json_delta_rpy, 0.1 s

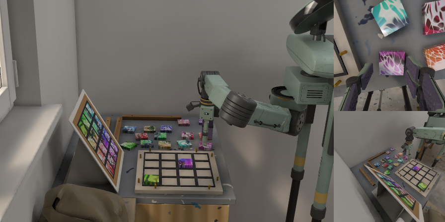R 507 -108 46, 0 1 -100, -21 -98 -1, 58. Base. Camera 707 1609 847, -2 -93 -37, -100 1 3

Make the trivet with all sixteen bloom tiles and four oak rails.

{}
